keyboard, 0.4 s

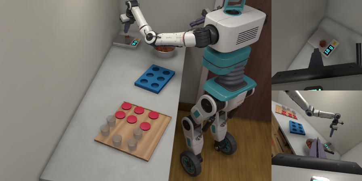R 407 866 1819, -90 24 -36, -43 -40 81, 3. L -66 941 1858, -21 91 36, 87 0 50, 0. Base. Camera 1091, 1 63 78, 100 -1 0

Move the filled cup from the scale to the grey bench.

R> a2 x3 L> a1 s3 B 0 0 -2.5
